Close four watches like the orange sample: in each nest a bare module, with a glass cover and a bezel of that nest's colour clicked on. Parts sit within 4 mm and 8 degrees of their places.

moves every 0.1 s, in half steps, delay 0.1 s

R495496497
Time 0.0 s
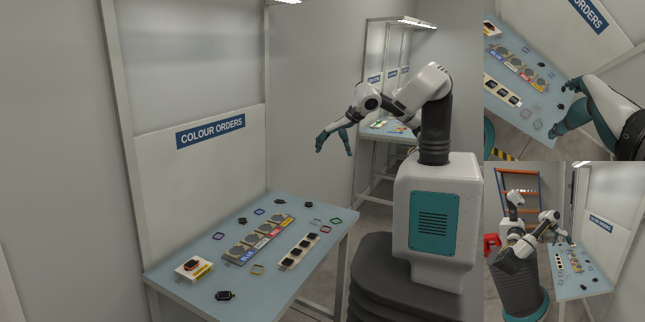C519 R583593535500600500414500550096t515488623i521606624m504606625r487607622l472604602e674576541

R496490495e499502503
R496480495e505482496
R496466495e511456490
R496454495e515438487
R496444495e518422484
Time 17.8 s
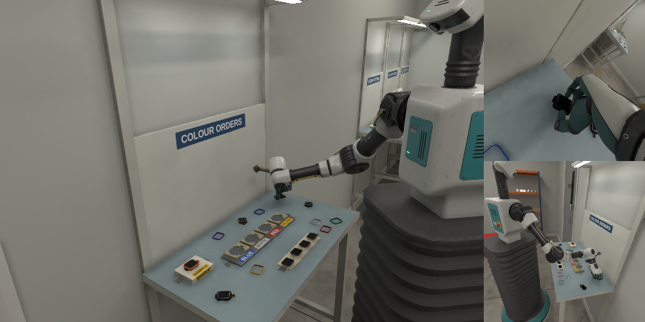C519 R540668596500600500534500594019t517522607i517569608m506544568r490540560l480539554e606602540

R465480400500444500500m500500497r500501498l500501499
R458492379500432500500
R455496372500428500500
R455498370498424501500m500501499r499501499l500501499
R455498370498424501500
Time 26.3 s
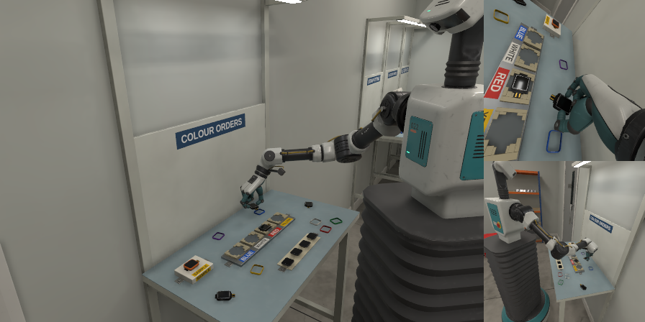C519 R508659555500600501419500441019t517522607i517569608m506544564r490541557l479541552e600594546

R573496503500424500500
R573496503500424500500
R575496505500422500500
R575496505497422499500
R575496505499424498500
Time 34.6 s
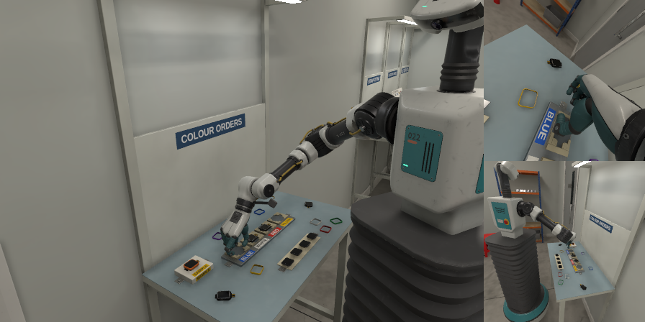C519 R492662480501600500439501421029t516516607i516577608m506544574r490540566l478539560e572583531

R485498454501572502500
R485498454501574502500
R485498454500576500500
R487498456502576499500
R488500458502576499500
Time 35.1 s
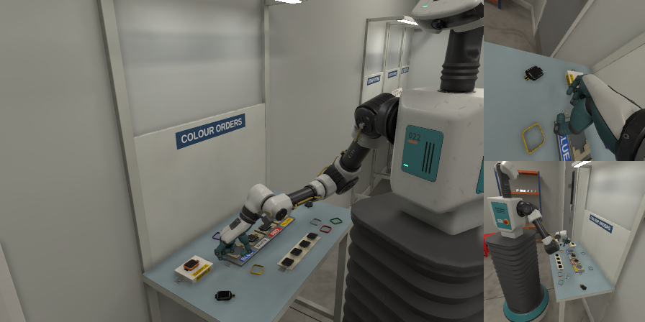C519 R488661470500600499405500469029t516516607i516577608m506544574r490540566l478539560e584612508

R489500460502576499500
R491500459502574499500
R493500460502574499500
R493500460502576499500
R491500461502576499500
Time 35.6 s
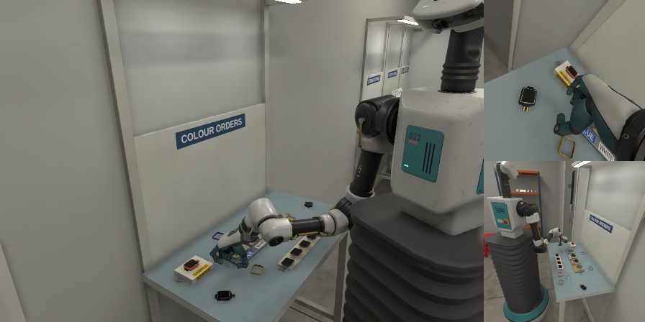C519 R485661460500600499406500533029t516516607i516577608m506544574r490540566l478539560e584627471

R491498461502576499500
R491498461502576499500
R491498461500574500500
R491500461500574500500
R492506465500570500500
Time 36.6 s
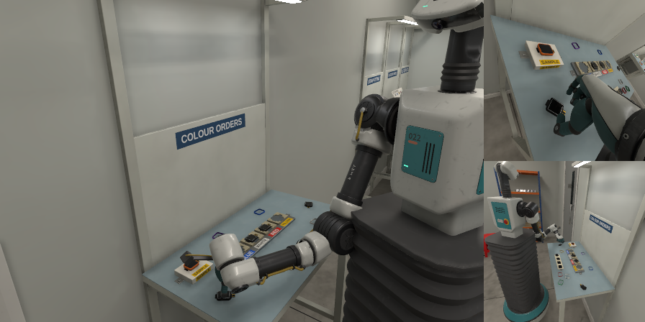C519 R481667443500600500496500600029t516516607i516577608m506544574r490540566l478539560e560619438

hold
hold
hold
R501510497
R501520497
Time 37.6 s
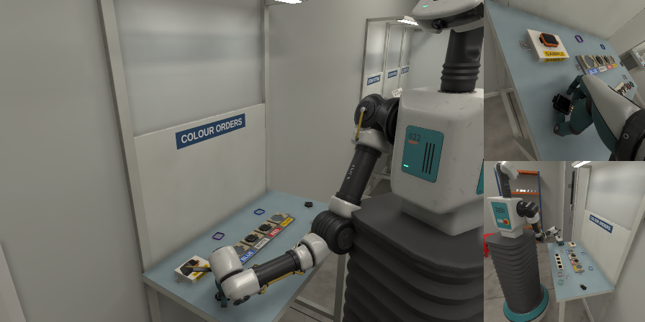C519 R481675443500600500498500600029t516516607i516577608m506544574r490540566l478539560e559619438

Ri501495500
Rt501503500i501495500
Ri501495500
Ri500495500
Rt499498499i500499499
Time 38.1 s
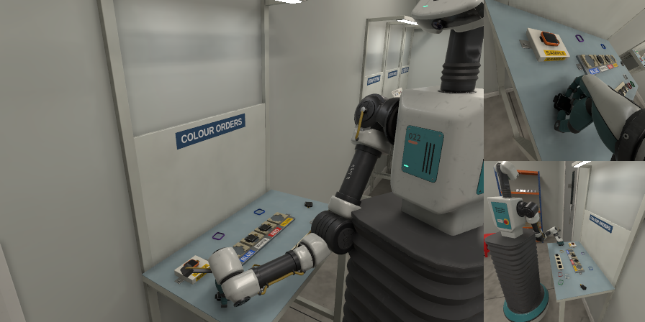C519 R481675443500600500497500600020t517522607i517570608m506544574r490540566l478539560e559619438

Rt499501499i500497498m500500499r500500499l501500499
Rm500500497r500500497l501500497
R503492497t501504499i501495499
R504482499t501505499i501494499m500500497r500500497
R502462499i501493498m500500497r500500497l500500498
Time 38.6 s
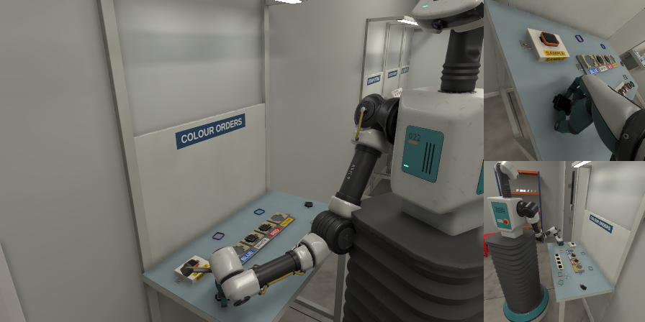C519 R481675442500600500497500600020t517522607i517569608m506544572r490540563l479539557e559619438

R503446501500498500500t500506498i501492497m500500497l500500498
R504440513500492500500m500500497r500500497l501501498
R509450535500482500500m500500497r500500497l501501498
R513464571500466500500
R519478603500450500500m500500497r500501497l500500498
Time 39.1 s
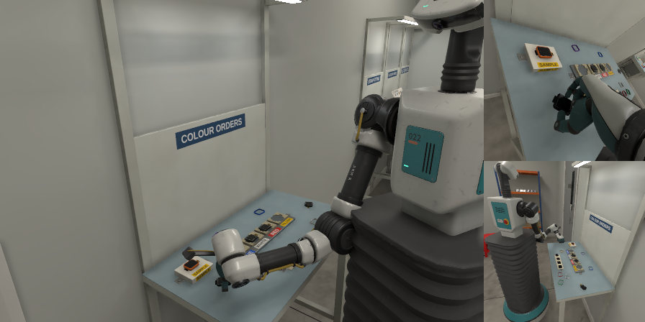C519 R482663447500600500489500599019t517522607i517569608m506544567r490540560l479540554e562621440

R521490621500440500500
R524494629500436500500t499506497m500500497l500500498
R524496629503436501500
R523498625503436501500m500501498r499501499l500501499
R519506609500442500500
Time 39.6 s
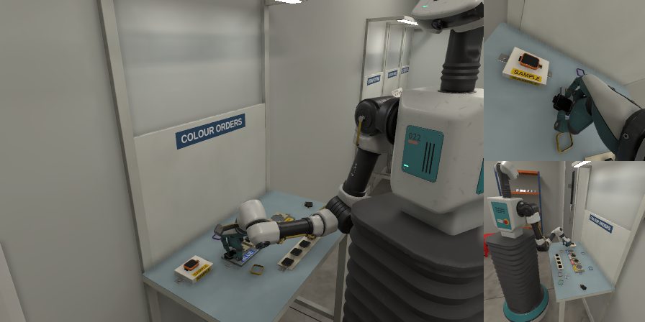C519 R486662475500600500445500584019t517522607i517569608m506544564r490541557l479540552e577626474

R516514587500454500500
R511526553500472500500r500502499l500501499
R506532525500486500500
R500522506
R500508500
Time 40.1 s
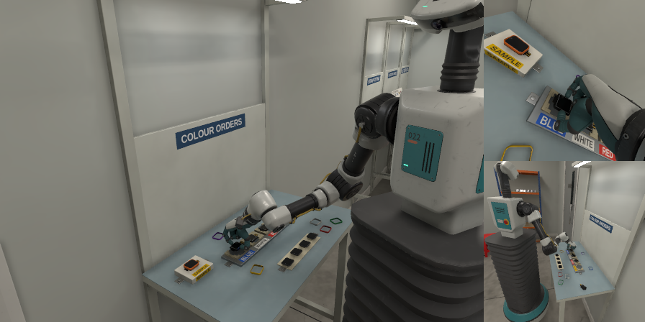C519 R490668495500600500420500560020t517522607i517569608m506545562r490543556l478542551e586613506

hold
hold
hold
hold
R497498499
R497498497
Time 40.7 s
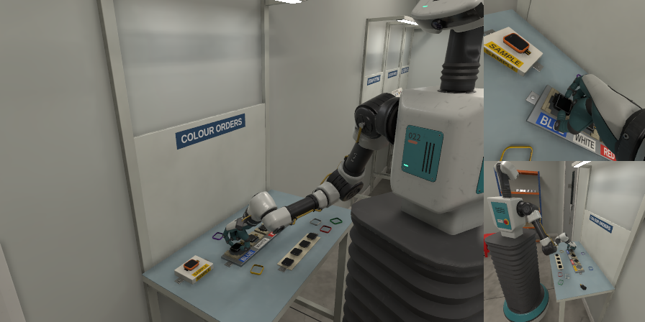C519 R490668495500600500420500560020t517522607i517569608m506545562r490543556l478542550e586613506

hold
hold
hold
R499504498
R499510498
R499512498
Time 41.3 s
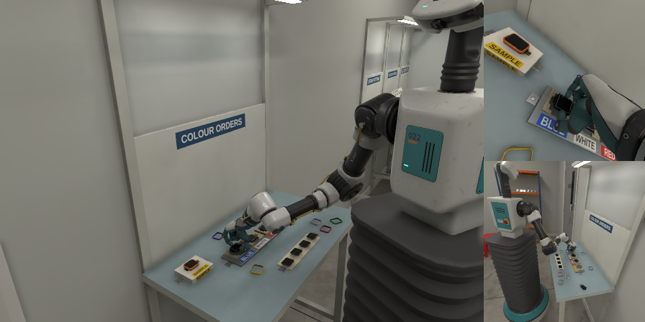C519 R489669495500600500420500560020t517522607i517569608m506545562r490543556l478542550e586614506

R499508498
R499506498
R499504498t499505498i501493498
Rt500502499i501498499
Rt500499500i500501500
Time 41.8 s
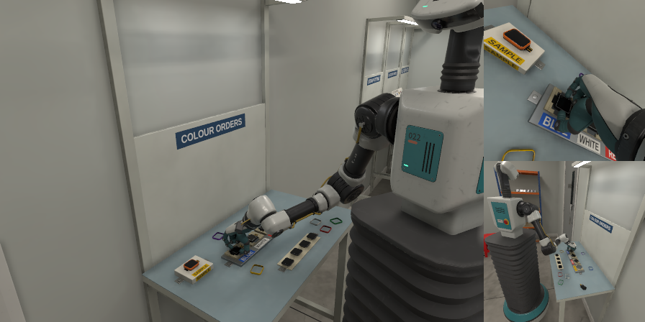C519 R489672495500600500420500560020t517522607i517569608m506545562r490543556l478542550e586615504

Rt500496500i500503500
Rt499494500i499506500
Ri499508500m500499505r500498504l500498504
Rm500499506l500499503
Ri500502499m500500506r500498507l501498506
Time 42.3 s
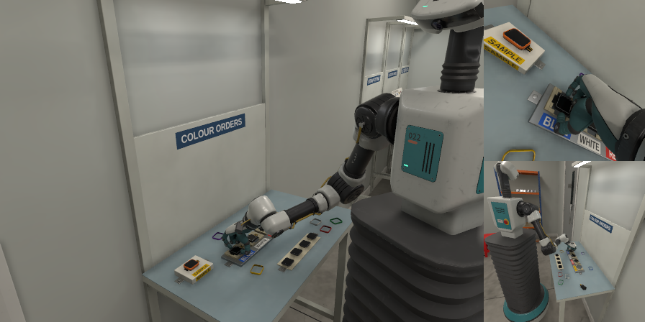C519 R489672495500600500420500560027t516517607i516575608m506545563r490543556l478542551e586615504

Rm500500506r500500504l501499502
Rt500501500m500500505r500500504l501498503
Rm500499505r500500502l501499503
Rr500500502
Rr500500502l500500502
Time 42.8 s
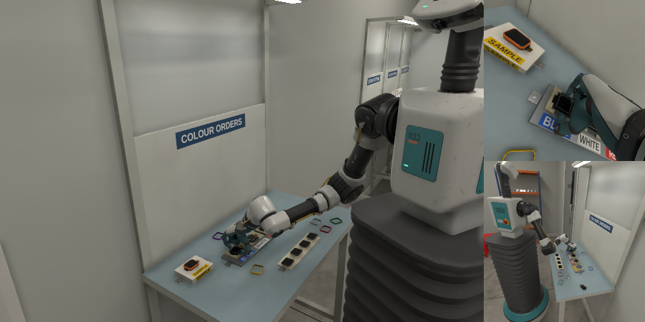C519 R489672495500600500420500560028t516517607i516577607m506544573r490541564l479539557e586615504

hold
R501484497r500499501
R501460497l500500501
R498438494500490500500
R496430489500476500500
R495440478500458500500
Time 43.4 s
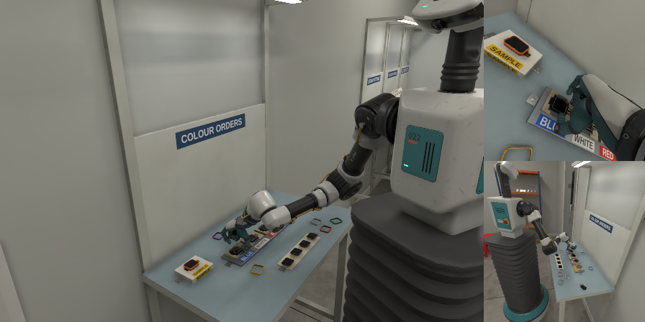C519 R489665495500600500419500558028t516517607i516577607m506543574r490540566l479539559e586612508

R496460468500440500500
R494478462500428500500
R493490460500426500500
R491496461500426500500
R491498461500424500500
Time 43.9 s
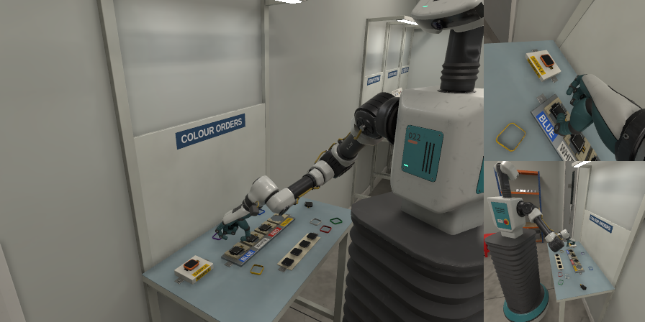C519 R488657488500600500401500512028t516517607i516577607m506543574r490540566l479539560e583597523

R492498463500424500500
R492498465500424500500
R494498470498426501500
R497496480498430501500
R503498491499432498500
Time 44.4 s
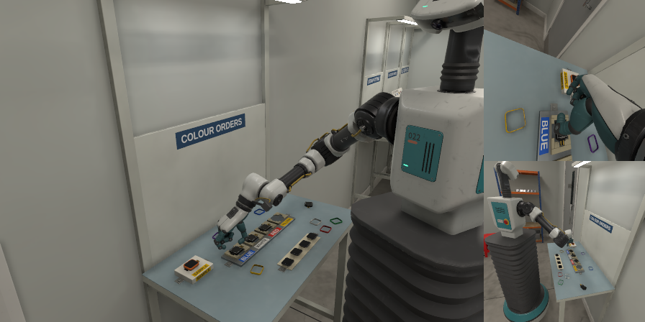C519 R486657479500600501414500449028t516517607i516577607m506543574r490540566l479539560e575588529

R510498499499430498500
R515498506500430500500
R518496515500430500500
R522496522500428500500
R530494534499426498500
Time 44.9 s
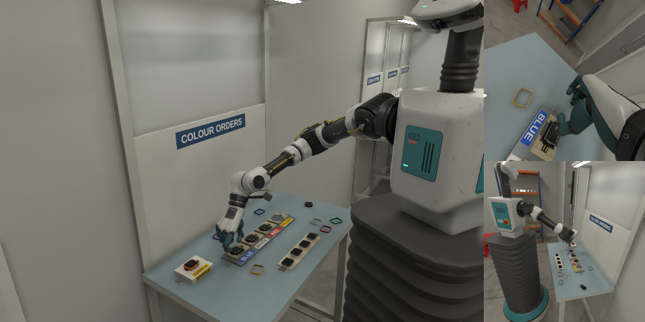C519 R489657480500600501457501410028t516517607i516577607m506543574r490540566l479539560e565579531

R537496547499424498500
R543496559499424498500
R548498568499422498500
R550496574499424498500
R550498574500424500500
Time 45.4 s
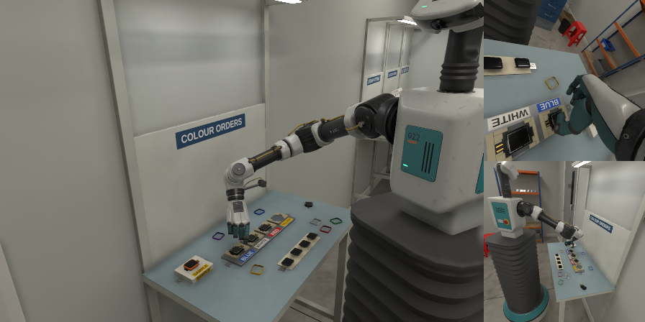C519 R497657493500600500521500402028t516517607i516577607m506543574r490540566l479539560e561577530

R550498574502424499500
R551498576501424497500
R549498572501428497500
R545498567504432499500
R537498553504446499500
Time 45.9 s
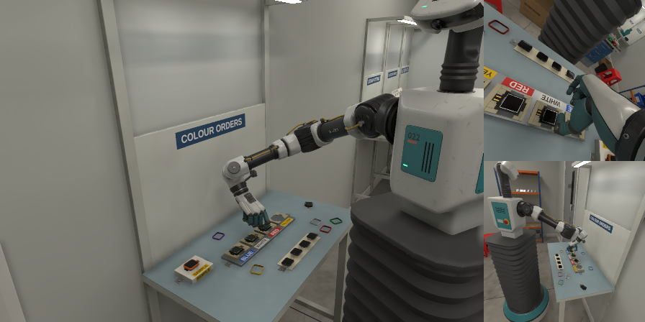C519 R509657511499600499575500434028t516517607i516577607m506543574r490540566l479539560e560577530

R525496536502462499500
R515496518502480499500
hold
hold
hold
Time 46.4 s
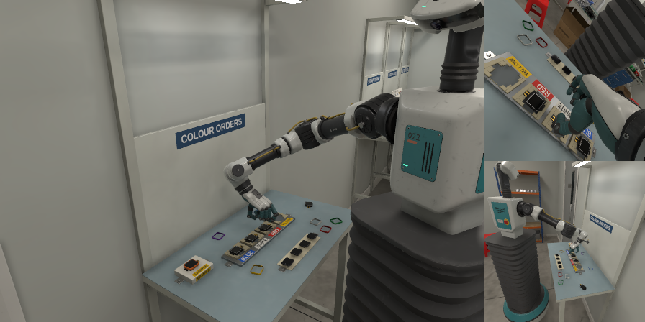C519 R514657520500600500591500459028t516517607i516577607m506543574r490540566l479539560e561574531

hold
hold
R504496499
hold
hold
hold
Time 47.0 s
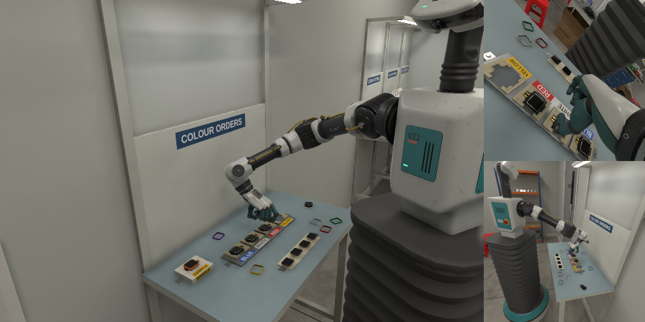C519 R514657520500600500591500459028t516517607i516577607m506543574r490540566l479539560e561574532

hold
B498499501
B493498502
B488496504
B484494506
B479493508
B474491509
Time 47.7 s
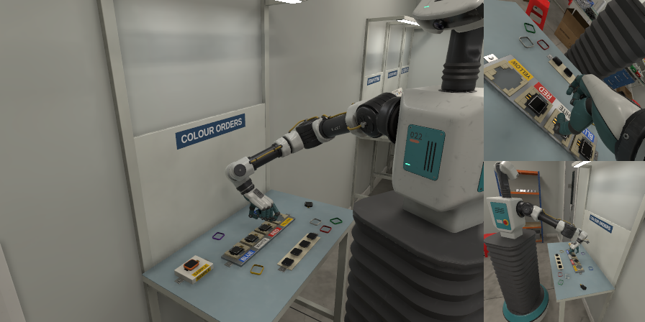C519 R516657522500600500592500460028t516517607i516577607m506543574r490540566l479539560e563574534

B470490510
B466488512
B463487513
B460486514
B456485515
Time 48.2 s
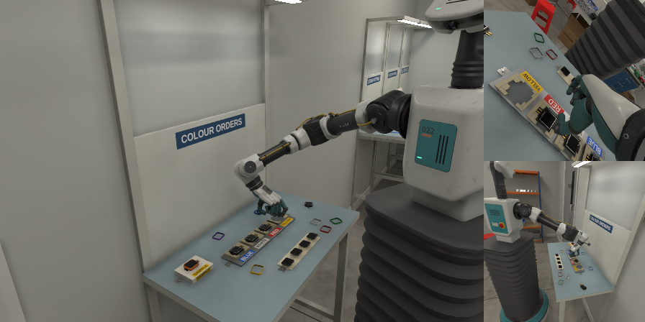C519 R525657530500600500593500463028t516517607i516577607m506543574r490540566l479539560e571574544

R504496499 B454484516
B452483517
B450482518
B448482518
B448482518
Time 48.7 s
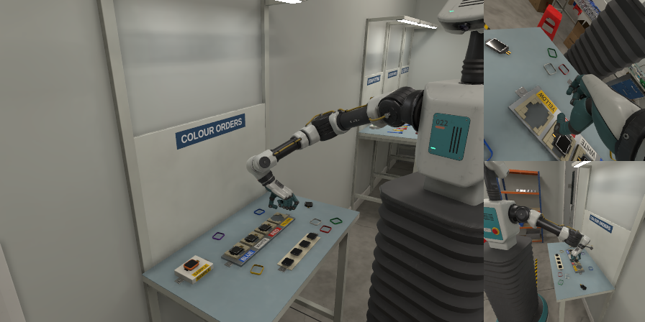C519 R538657543500600500595500469028t516517607i516577607m506543574r490540566l479539560e583574560

B448481519
B448481519
B448482518
B448482518
B450482518
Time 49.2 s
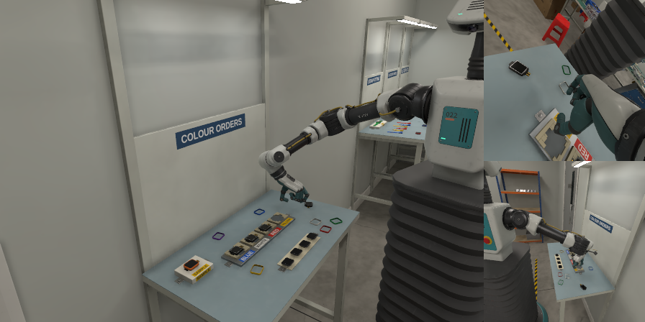C519 R551657559500600500597500476028t516517607i516577607m506543574r490540566l479539560e595574579

B452483517
B454484516
B456485515
B459486515
B463487514
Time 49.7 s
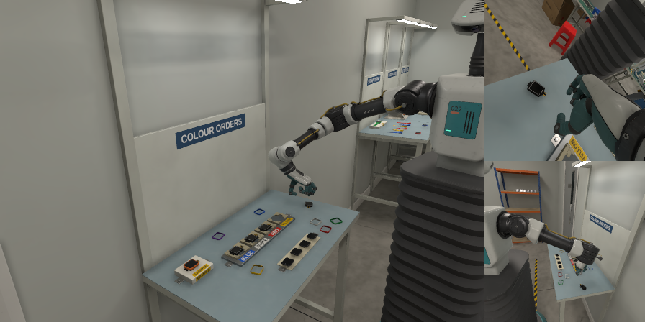C519 R563657574500600500598500482028t516517607i516577607m506543574r490540566l479539560e605574596

B467488512
B470489510
B474491509
B479493507
B483494506
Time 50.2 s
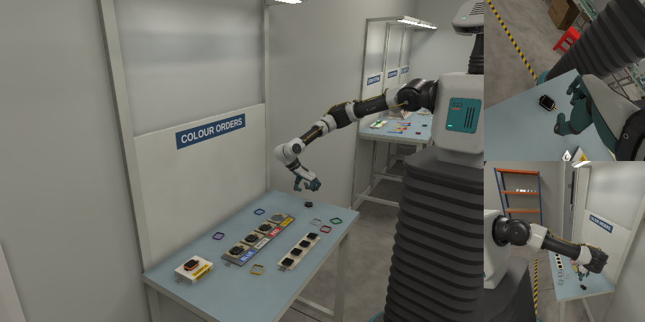C519 R569657583500600500599500486028t516517607i516577607m506543574r490540566l479539560e611574609

B488496504
B493498503
hold
hold
hold
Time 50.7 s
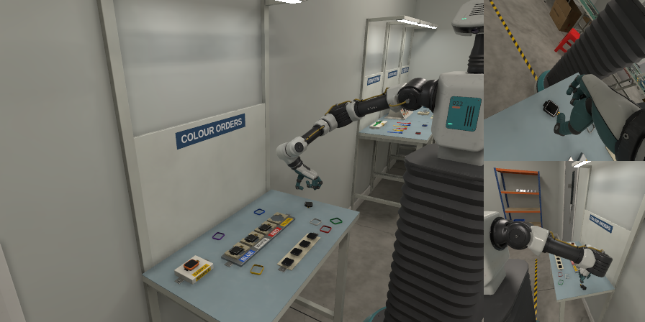C519 R572657588500600500599500488028t516517607i516577607m506543574r490540566l479539560e612574613

hold
hold
R506520498t500499500i500501500
R507544496
R508556493
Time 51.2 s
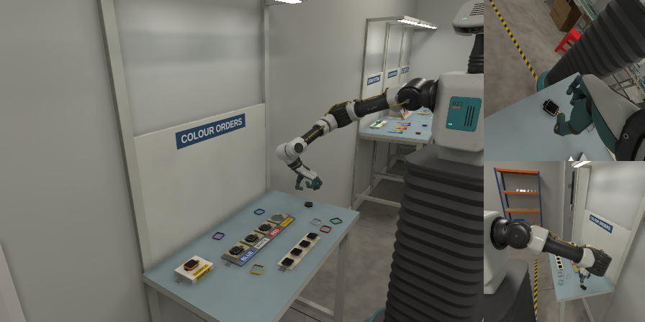C519 R571657587500600500599500488028t516517607i516577607m506543574r490540566l479539560e613576612

R504550494
R503532495
R503510497
R502498499
hold
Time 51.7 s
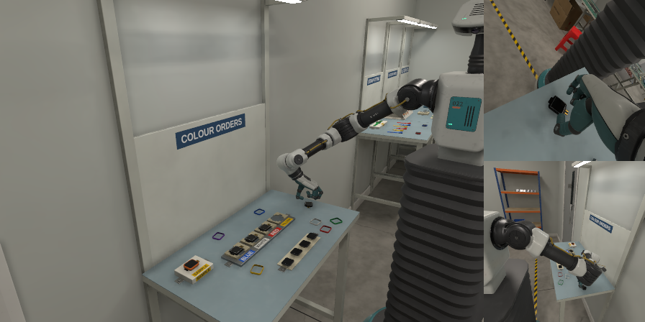C519 R572669586500600500599500488029t516516607i516578607m506543574r490540566l479539560e617589606

hold
R501508497500502500500
R501520497
R503526497
R503524497
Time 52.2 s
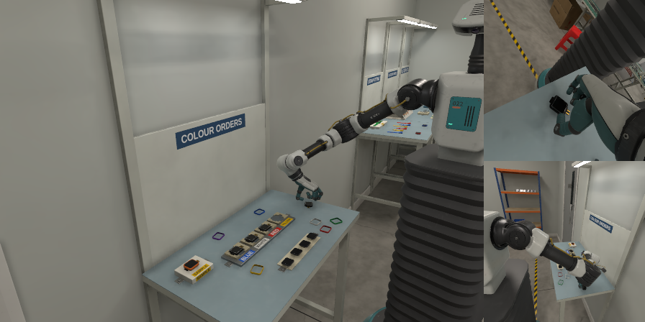C519 R572671586500600500599500487029t516516607i516578607m506543574r490540566l479539560e617591605

R501516497
R501510497t501506499i500495500
hold
Ri500495500
Rt500503500i500495501
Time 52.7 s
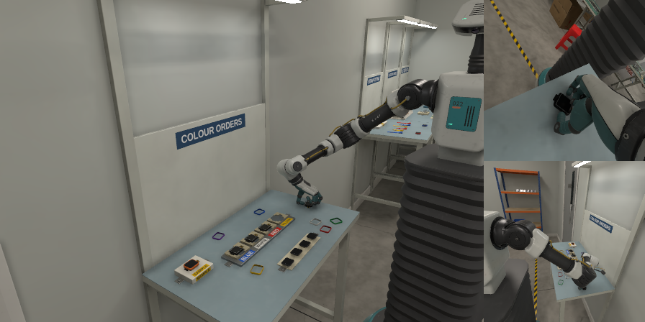C519 R572675586500600500599500487023t517520607i516574607m506543574r490540566l479539560e618596601

Ri501495500
Ri501495500
Rt499498499i500499499
R502498499t500501499i500497499m500500498r500500499l500501499
Rt500503499m500500497r500500497l501500497
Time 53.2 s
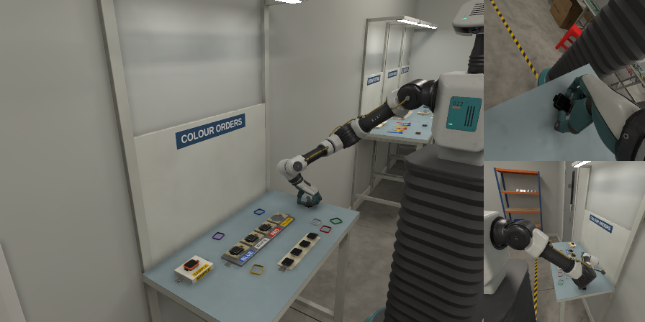C519 R573675586500600500599500487019t517522607i517569608m506543574r490540566l479539560e618596601

R501492497t501505499i501494498m500500497
R501482497t500506498i501493498m500500497r500500497l501501497
R502464499t500506498i501492498m500500497r500500497l501501497
R499446498500502500500m500500497
R495442491500510500500m500500497r500500497l500500498
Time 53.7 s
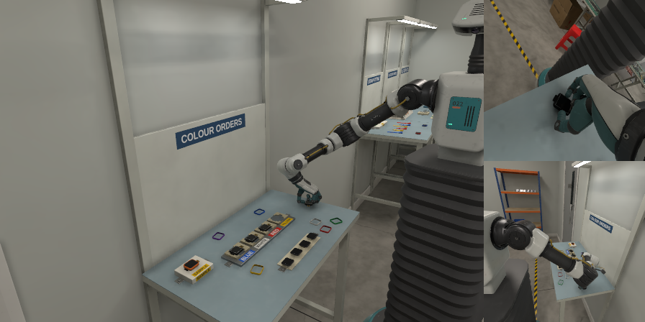C519 R572674586500600500599500487019t517522607i517569608m506543570r490540562l479539556e618593604

R487446479500520500500
R472462461499538498500m500500497r500501497l500500498
R456476445499556498500
R449488435500568500500m500500497l500501498
R448494433500572500500
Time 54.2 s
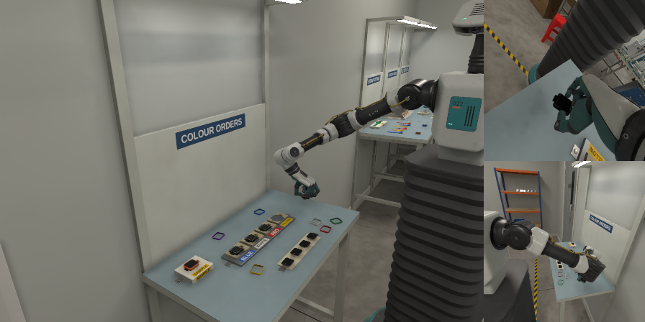C519 R568662581500600500595500469019t517522607i517569608m506543566r490540559l479540553e613586606

R449496437500574500500m500501498r499501499
R454496444498576501500
R462496456501576502500l500501499
R467498465501574502500m500501499r500501499
R471498470501574502500
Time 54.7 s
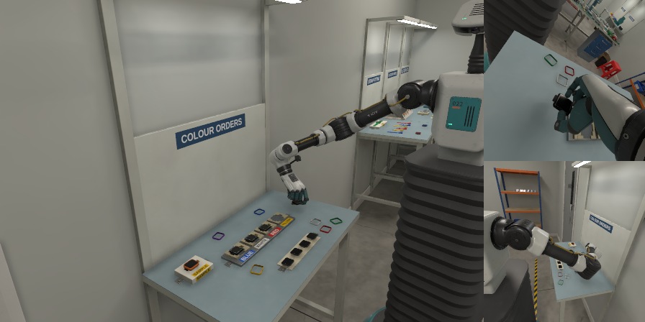C519 R555662566501600500558499418019t517522607i517569608m506544563r490541557l478541552e611587603

R473496475499574503500
R477496480501574502500
R479498486501574502500
R481498487501572502500
R484498490501568502500
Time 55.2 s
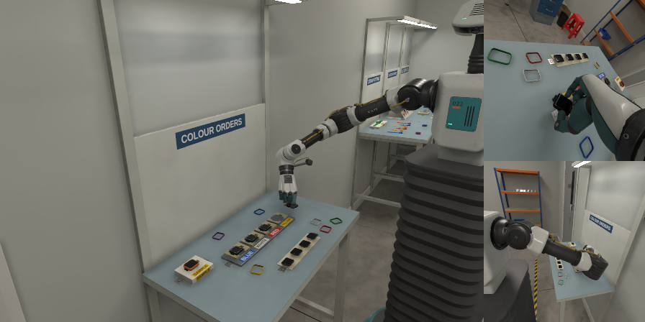C519 R548662560501600500497500400020t517522607i517569608m506545562r490542556l478542551e614579611

R486498490501564502500
R488498489500560500500
R488496489500558500500
R488496489500560500500
R486496490499560503500
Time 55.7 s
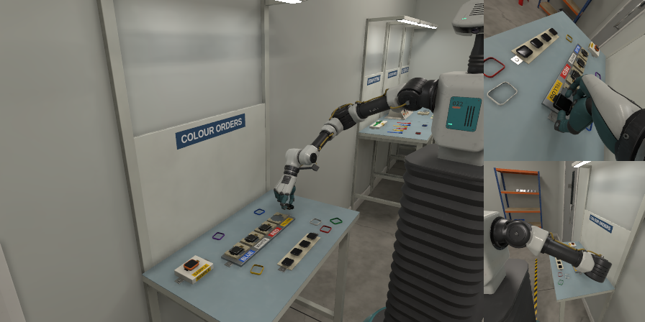C519 R543662557501600500440501420020t517522607i517569608m506545562r490542556l478542551e618578615

R484496490499564503500
R482498491501570502500
R482498489500574500500
R481496487500576500500
R481496487502576499500
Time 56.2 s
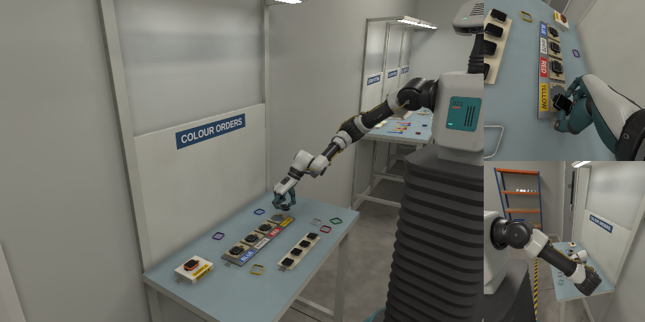C519 R540662556500600499409500459020t517522607i517569608m506545562r490542556l478542551e627594609

R482498489503576501500
R482500489503576501500
R482500489502574499500
R482506489502570499500
R482514491502564499500
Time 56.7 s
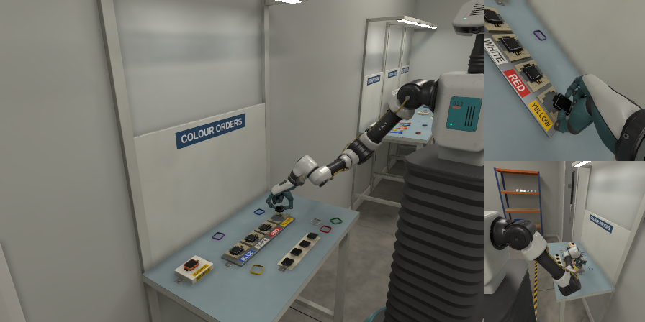C519 R535662553500600499403500523020t517522607i517569608m506545562r490542556l478542551e629613587

R489526493502546499500
R494532496502526499500
R499526498
R502510499500504500500
hold
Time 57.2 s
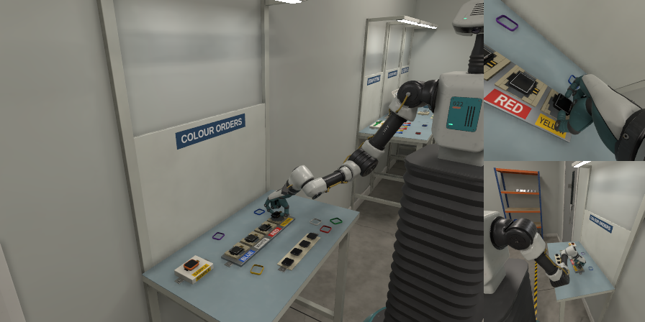C519 R531668551500600500420500560020t517522607i517569608m506545562r490542556l478542551e626617570

hold
R502502499501490502500t499506497i502492496r500501499
R504508499501482502500
R504510499500484500500
R502508499
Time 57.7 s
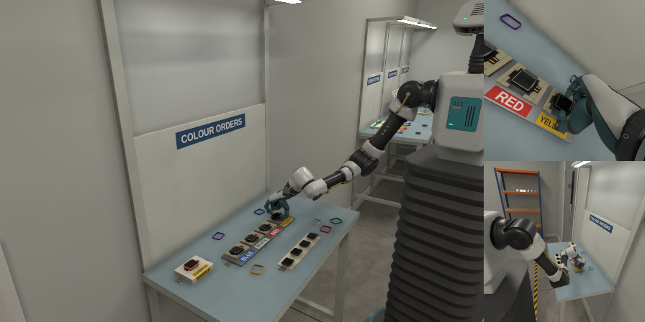C519 R532670551500600500417500555020t517522607i517569608m506545562r490543556l478542551e627618571

R502506499
R501504497t499504499i500494498
R501502497t500501499i500498499
Rt500499500i500501500
Rt500497500i500503500
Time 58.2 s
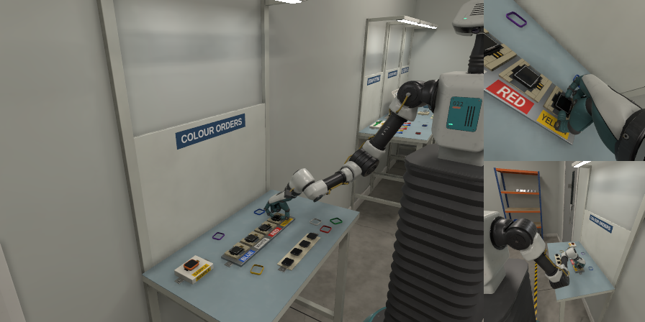C519 R532672551500600500415500553020t516522607i517569608m506545562r490543556l478542551e627618571

Rt499494500i500506500
Ri499507500m500499505r500498504l500499504
Rt500497500m500498507l500499503
R502496499m500499508r500498507l501498506
Rm500500506r500499505l500500503
